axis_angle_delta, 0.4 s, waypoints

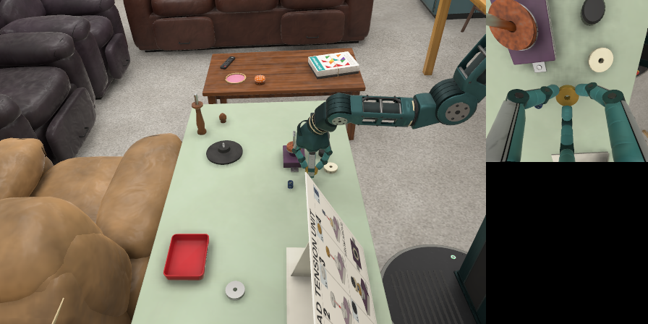R 543 -70 50, 0 -1 -100, -78 62 0, 32, tips 0 -23 151, 21 12 153, -22 13 152. Base. Camera 672 824 844, 6 -76 -65, -100 -2 -7

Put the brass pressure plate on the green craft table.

position: -0.4 0.7 -3.4; rotation: 0.69 -0.05 0.72 0.2; gripper: 1.7; thumb: 0.0 0.7 -0.3; index: -1.2 -0.6 -0.5; middle: 1.2 -0.7 -0.5
base: 0.0 0.0 0.0
